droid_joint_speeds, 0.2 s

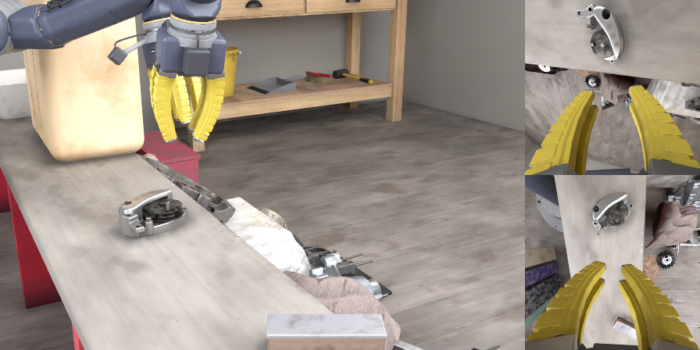R joints 78 31 -119 79 -96 62 -79, 580 -196 200, -15 17 -97, 95 28 -10, 24. L joints 19 -7 -21 88 42 -119 98, 563 13 173, 18 -11 -98, -55 81 -19, 55. Camera 661 -1144 441, 4 95 -31, 100 -4 -2

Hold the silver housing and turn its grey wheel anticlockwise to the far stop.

[-0.20, -0.12, 0.10, -0.09, -0.02, -0.17, 0.80, 0.79, -0.24, -0.01, -0.20, 0.16, -0.25, 0.29, 0.43, 0.51]
